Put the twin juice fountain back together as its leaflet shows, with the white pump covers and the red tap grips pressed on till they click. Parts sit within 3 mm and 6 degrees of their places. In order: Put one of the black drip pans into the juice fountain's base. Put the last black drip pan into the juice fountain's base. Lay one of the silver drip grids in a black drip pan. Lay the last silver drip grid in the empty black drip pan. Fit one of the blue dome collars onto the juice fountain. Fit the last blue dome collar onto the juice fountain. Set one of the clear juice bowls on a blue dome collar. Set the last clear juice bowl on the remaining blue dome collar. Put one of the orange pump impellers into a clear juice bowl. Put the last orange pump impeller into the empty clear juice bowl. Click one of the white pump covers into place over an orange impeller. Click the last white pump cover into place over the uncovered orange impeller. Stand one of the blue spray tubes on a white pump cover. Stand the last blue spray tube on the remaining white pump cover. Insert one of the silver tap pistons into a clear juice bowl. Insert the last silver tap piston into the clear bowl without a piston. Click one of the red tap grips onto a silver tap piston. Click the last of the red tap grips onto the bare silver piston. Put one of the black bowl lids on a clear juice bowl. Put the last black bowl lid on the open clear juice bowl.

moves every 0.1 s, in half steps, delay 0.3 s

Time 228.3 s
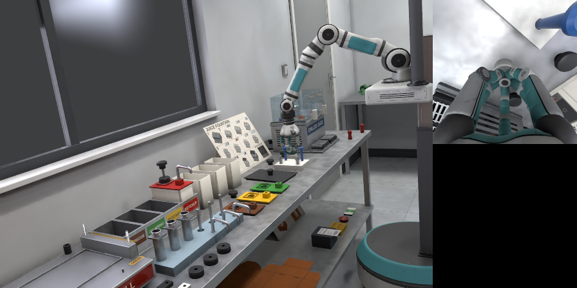C512 R582636787500600500438500579017t500485647i514495647m509513647r490514647l485495647e640490776

Ri469511474m481472473r519470473l534510472
R502494502t500525483
R502476502
R502452500500498500500
R504420502500494500500
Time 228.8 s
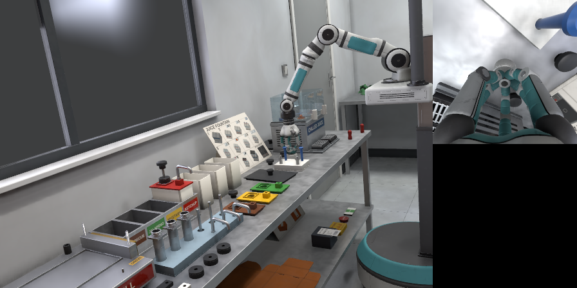C512 R582636787500600500438500579015t500486646i513495646m508512646r491514646l485496647e640490776

R508396506500488500500i470512475r518469473
R510382512500482500500
R510378516500476500500
R510376516500472498500
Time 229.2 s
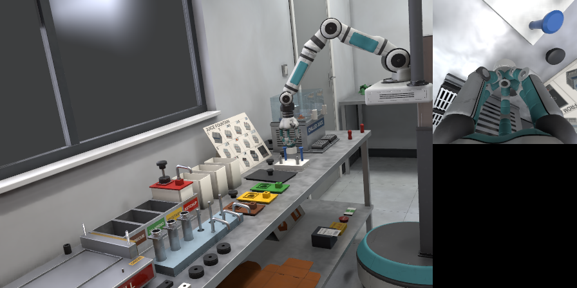C512 R582620788500600500434500575015t500486646i513495646m508512646r491514646l485496647e647479775

R510376516500470498500
R510376518500470500500
R513376520500472500500i470512475r517469472
R515378524500470498500
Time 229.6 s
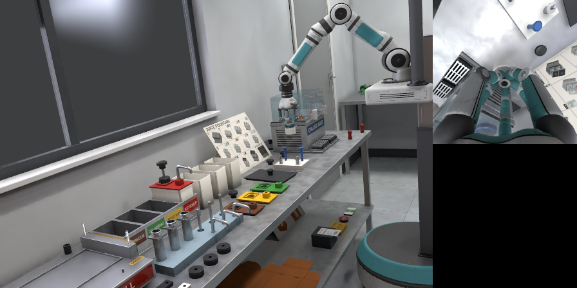C512 R584597790500600500422500563015t500486646i513495646m508512646r491514646l485496647e657468774

R519380531500468498500
R525386543500468498500
R532398555500468500500
R540422569500468500500
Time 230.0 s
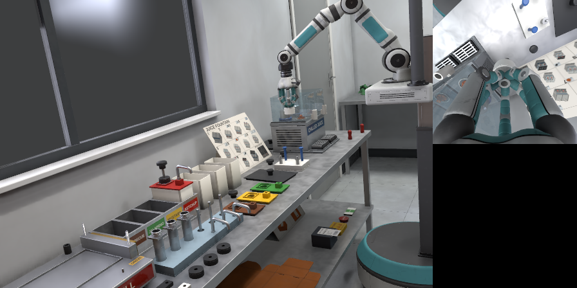C512 R587567796500600500409500541015t500486646i513495646m508512646r491514646l485495647e674455773

R548448583500470498500
R555470595502472498500i470513475m482472474r516468472
R557482602502472500500
R553492593500476500500
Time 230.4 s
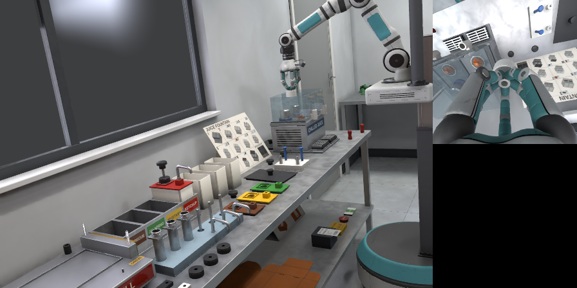C512 R594551808499600500402499521015t500486646i513495646m508512646r491514646l485495647e682451774

R546502579500480500500
R531526553502486500500
R519550529502492500500
R508574512t499525482i471512476m483471475l534511471
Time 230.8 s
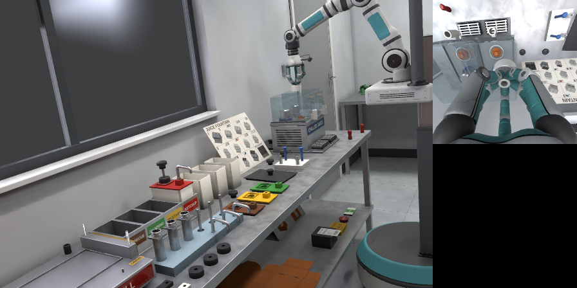C512 R605548829500600499400500501015t500486646i513496646m508513646r490513646l485495647e687450778

R504590504
R502598500
R504594498500500500500
R504574498
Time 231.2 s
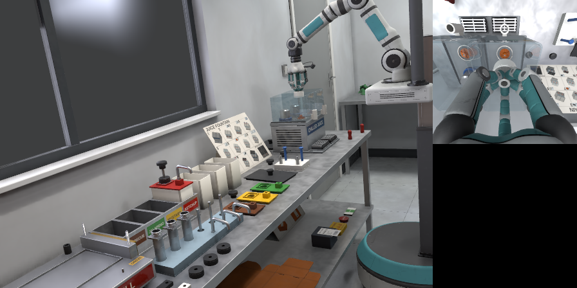C512 R608561835500600500400500496015t500486646i513496646m508512646r490513646l485495647e685452783

R504550500
R504522500
R502504500
R502498500
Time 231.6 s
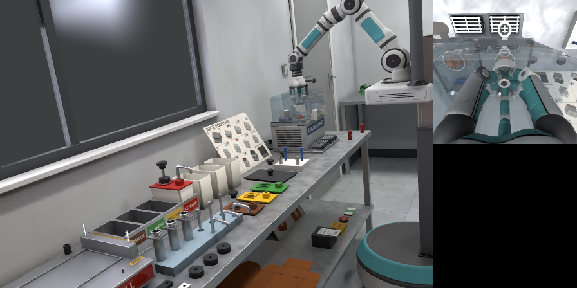C512 R608579834500600500400500496015t500486646i513496646m508512646r490513646l485495647e677457788

hold
hold
hold
hold
R502514500504500498500t499525482i471512477m484471475r516468472l534512471
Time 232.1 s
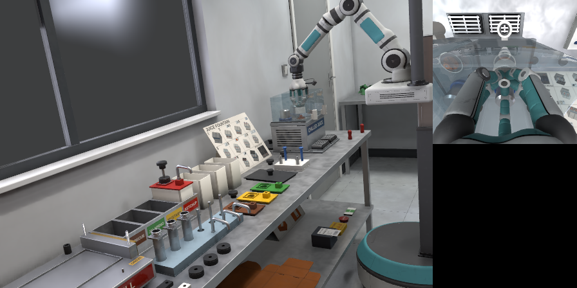C512 R608581835500600500400500496015t500486646i513496646m508512646r490513646l485495647e676458788

R500528500506500496500
R500534498
R502530500
R504526500
R504520500t499525482m484471475l534512470
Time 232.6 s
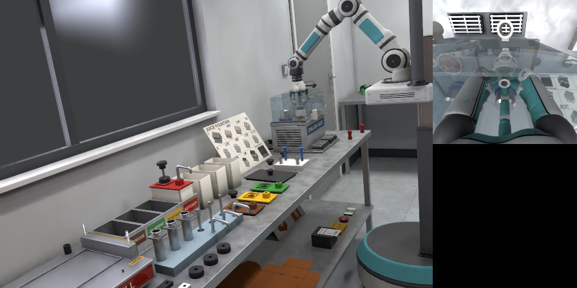C512 R608586835502600502400502496015t500486646i513496646m508512646r490513646l485495647e674459789

R502516500t499525482
R502518500t499525482
R502524500t499525482l534512471
R504526500t500525483i468511473m481472474r520472474l533511473
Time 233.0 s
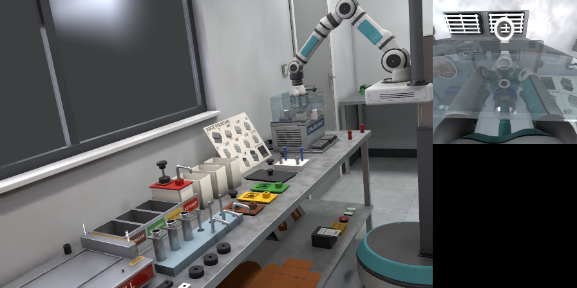C512 R608590834502600503400502496014t500486646i513496646m508512646r491513646l485495646e671462791

R502518502
R502510502
R502504502
R502498502
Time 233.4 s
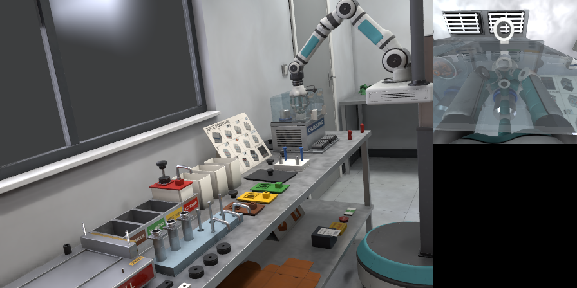C512 R608591834501600503400501496014t500485646i513495645m508512645r491513646l485495646e671462791

hold
R502498502
hold
hold
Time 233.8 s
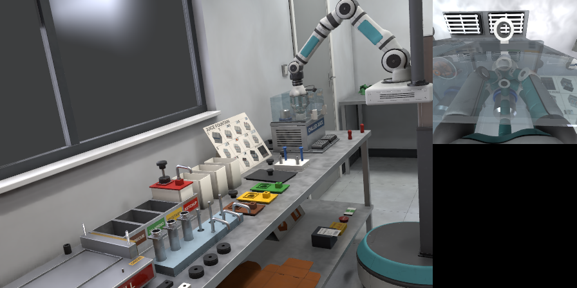C512 R608591834502600502400502496014t500485646i513495646m508512646r491513646l485495646e671462791

Rt500513493i482506489m489485489r511484489l519506489
Rt500499500i499500500m500499500r500499500l501500500
Ri501500500m500501500r500501500l499500500
hold
Rt500500499i500500499m500500499r500500499l500500499
Rt500500499i500500499m500500499r500500499l500500499
Rt500496499i503499499m502503499r497503499l496499499
Ri504499499m502504499
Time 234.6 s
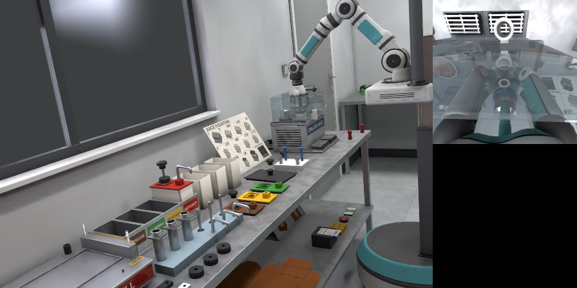C512 R608590834502600502400502496019t500483647i515494646m509514646r490515646l483494647e672462790

Rt500496500
Rt500499500i503499500m501502500r499501500
Ri502500501m501501501r500500501
Rt500500501m501500501
Ri501500501m501500501r500500501l500500501
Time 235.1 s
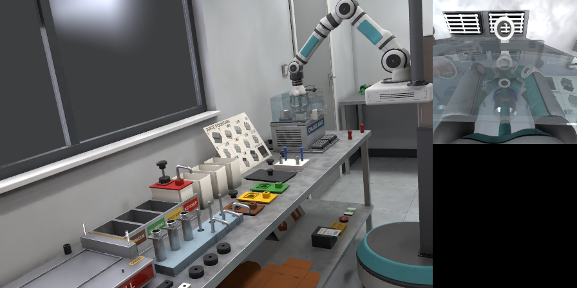C512 R608591835502600502400502496027t500478646i519493645m511518645r488518645l479493646e672462791

Rm501500501
hold
R502488500
R502468500
R504442500
R504416500
R502402500
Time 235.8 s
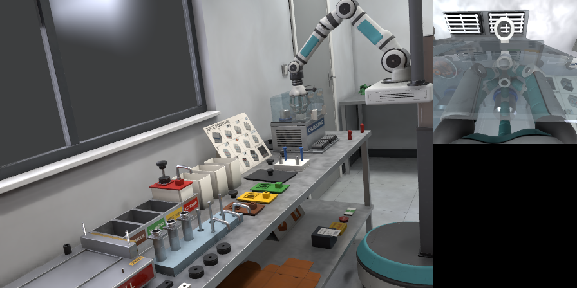C512 R608590835502600502400502496028t500478647i521493646m513518647r488518647l479493647e672461790

R502400500
R496414504500508500500
R490440510500520500500
R479462519502534502500
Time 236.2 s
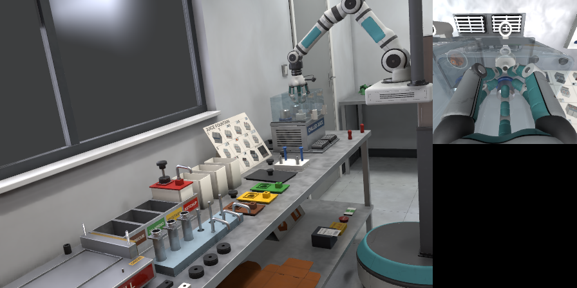C512 R608573834502600503400502496028t500478647i521493646m513518647r488518647l479493647e679456786

R471478525504548504500
R465486527504556506500
R463490529504560506500
R463490531504560508500
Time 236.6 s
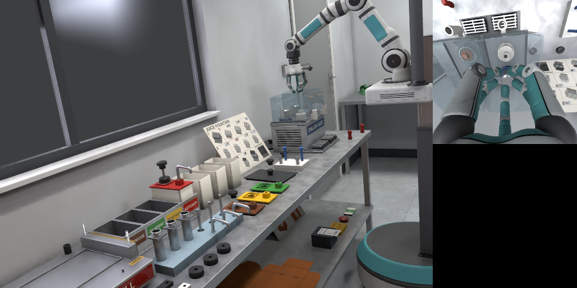C512 R605559837501600503401501510028t500478647i521493646m513518647r488518647l479493647e682454784

R463490533504560508500
R463490533504562508500
R461490531502562510500
R461492529502560510500
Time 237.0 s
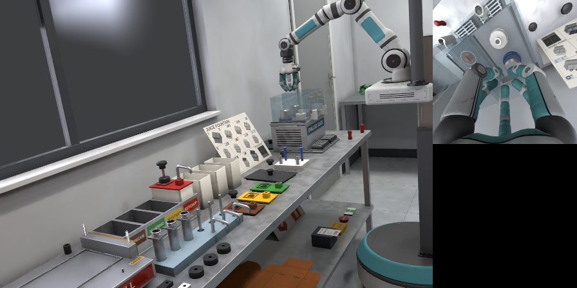C512 R596557843499600506415496552028t500478647i521493646m513518647r488518647l479493647e677457787

R467492527502556508500
R473492523502546508500
R480494517502532506500
R490496510502518504500
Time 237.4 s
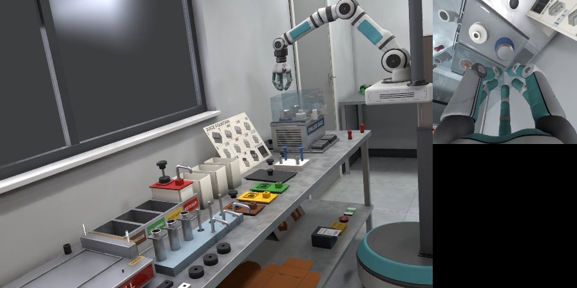C512 R586555851497599510452490587028t500478647i521493646m513518647r488518647l479493647e669463792

R498496504500508502500
hold
R504498500
hold
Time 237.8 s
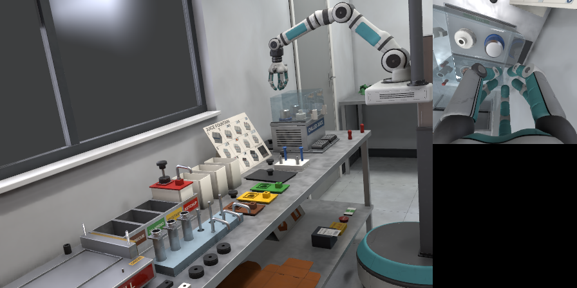C512 R582555854496599511472488595028t500478647i521493646m513518647r488518647l479493647e667465793

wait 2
B500503500
B500509500
B500516500
B500522500
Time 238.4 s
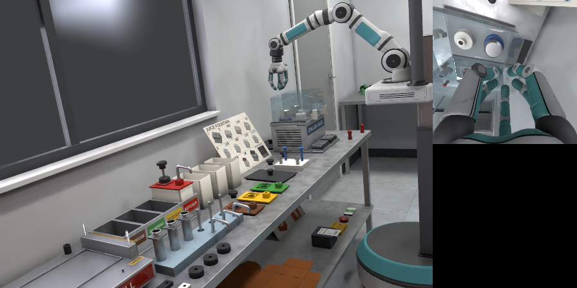C512 R582554854496599511473488595028t500478647i521493646m513518647r488518647l479493647e668465793

B500528499
B500534499
B500540499
B501545500
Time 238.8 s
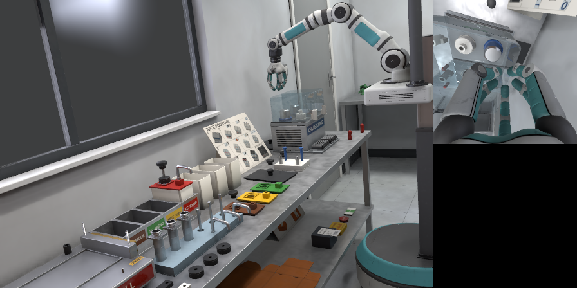C512 R579554849495599511472488595028t500478647i521493646m513518647r488518647l479493647e664465788

B501549500
B500554499
B500558499
B500562499
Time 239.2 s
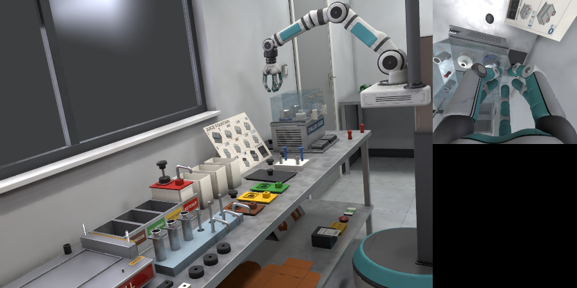C512 R570554835495599511473488595028t500478647i521493646m513518647r488518647l479493647e655465774

B500564499
B500567499
B501569499
B501570499
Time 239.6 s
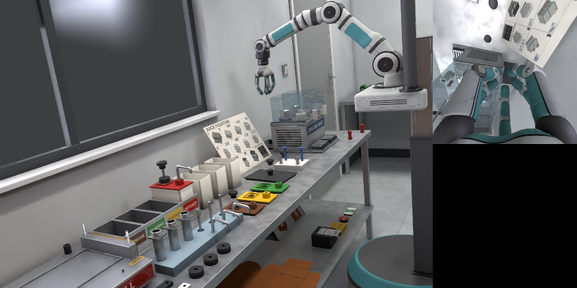C512 R556554814496599511473488596028t500478647i521493646m513518647r488518647l479493647e641465753

B501570499
B500571499
B500570499
B500569499
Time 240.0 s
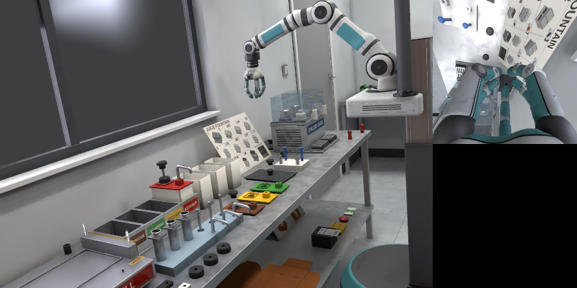C512 R539554790496599511473488596028t500478647i521493646m513518647r488518647l479493647e625465728

B501567499
B501565499
B500562499
B500559499
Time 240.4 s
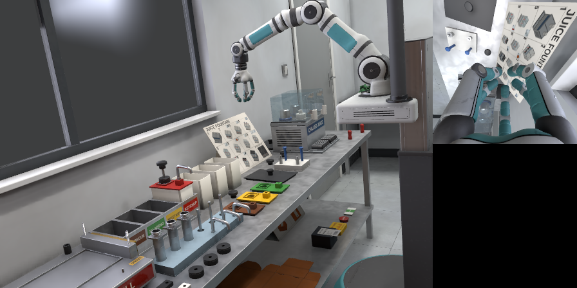C512 R523554765496599511473488596028t500478647i521493646m513518647r488518647l479493647e608465703

B500555499
B500551499
B500546499
B500540499
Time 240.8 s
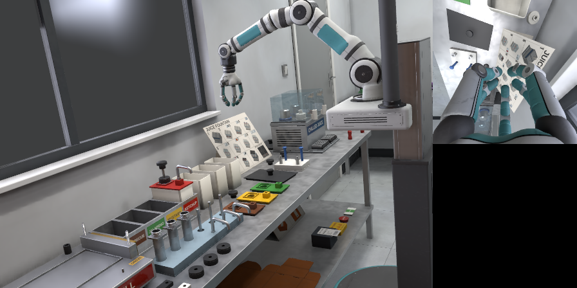C512 R508554743496599511474488596028t500478647i521493646m513518647r488518647l479493647e592465681

B500535500
B501529500
B501523500
B500517500
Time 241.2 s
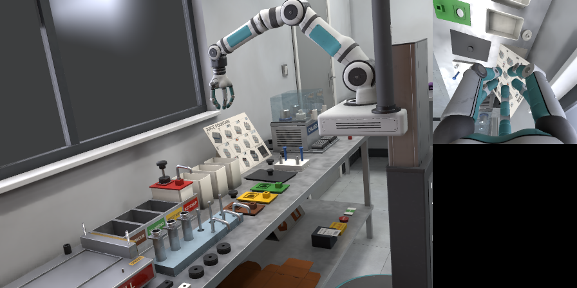C512 R495554725496599511474488596028t500478647i521493646m513518647r488518647l479493647e579465661

B500511500
hold
hold
hold
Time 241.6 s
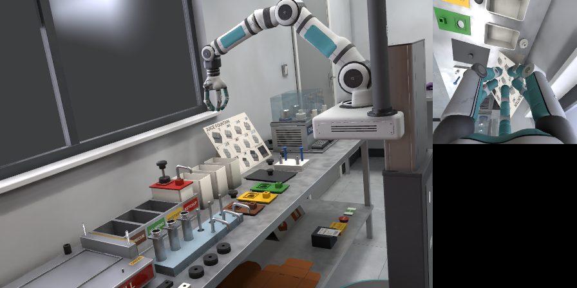C512 R490555717496599511474488596028t500478647i521493646m513518647r488518647l479493647e575465655

R502500500
R502510498e498514500
R502526498e498530500
R504538500e498542500
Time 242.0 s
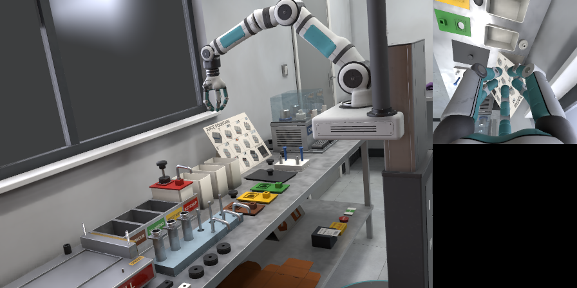C512 R490554717496599511474488596028t500478647i521493646m513518647r488518647l479493647e574466654

R504548500e498546502
R504550500e496546502
R502544500e496544502
R502538500e498542502
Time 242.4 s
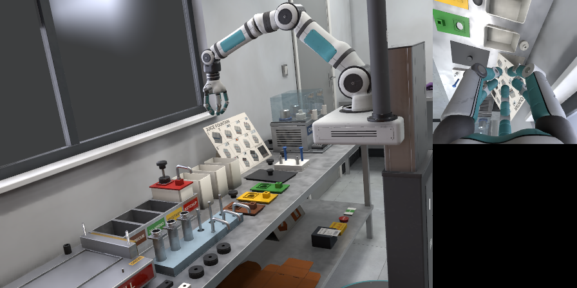C512 R490560717496599511474488596028t500478647i521493646m513518647r488518647l479493647e574471654

R504536500e498542500
R504536500e500542500
R504538500e498544502
R502540500e498544502
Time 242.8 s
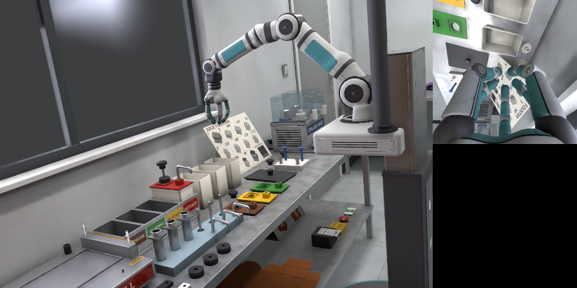C512 R490570717496599511474488596028t500478647i521493646m513518647r488518647l479493647e574480655

R502540500e498544502
R502538502e498544502
R504532502e500542500
R504520500e502534500
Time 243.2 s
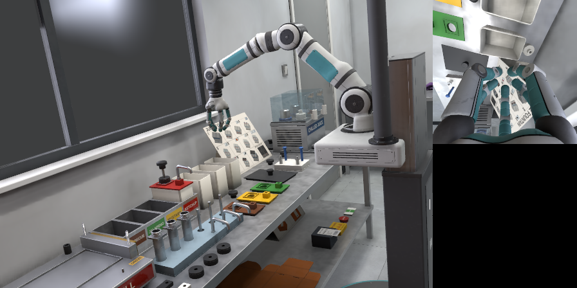C512 R490579717496599511474488596028t500478647i521493646m513518647r488518647l479493647e574489655

R502506500
R502500500
hold
hold
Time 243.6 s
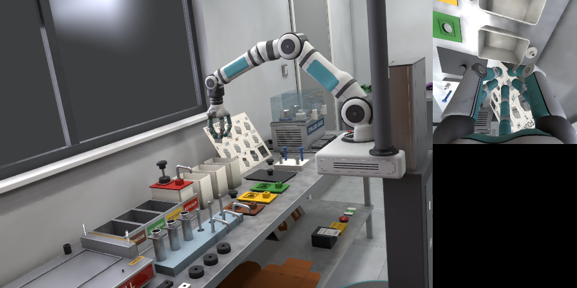C512 R490587717496599511474488596028t500478647i521493646m513518647r488518647l479493647e574498654

hold
R494506506500510502500
R484514514500524504500
R471526523500538506500
